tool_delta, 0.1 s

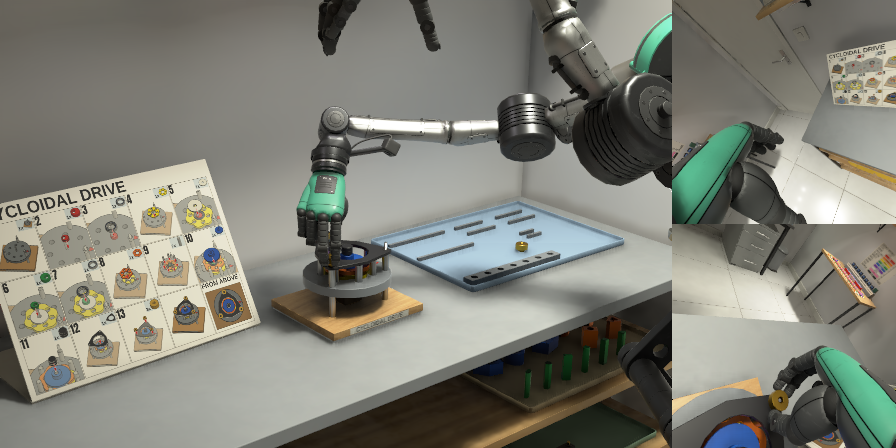R -7 641 1639, -1 100 0, -15 0 -99, 22, tips 15 28 124, 24 65 126, 7 64 126, -10 40 66, -21 39 59. L 52 207 1198, 0 100 -1, 100 0 3, 96, tips 15 12 123, 21 -106 124, 4 -106 125, -13 -107 122, -28 -104 102. Base. Camera 1572, 0 34 94, 100 0 0

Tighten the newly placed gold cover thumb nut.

R500500501500500507484t500503500i499498500m500495500r500500499l499500500 L500500500 B500500500
